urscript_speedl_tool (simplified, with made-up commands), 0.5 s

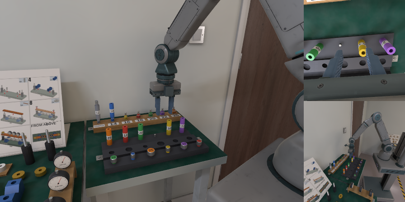R 52 292 661, -1 100 0, 95 1 31, 42. Base. Camera 392, 0 35 94, 100 -1 0

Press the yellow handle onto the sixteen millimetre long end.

speedl(in_tool([-0.017, 0.024, 0.027, 0.00, 0.00, 0.00]), a=5)
rq_move(157)
set_base([0.000, 0.000, 0.000])
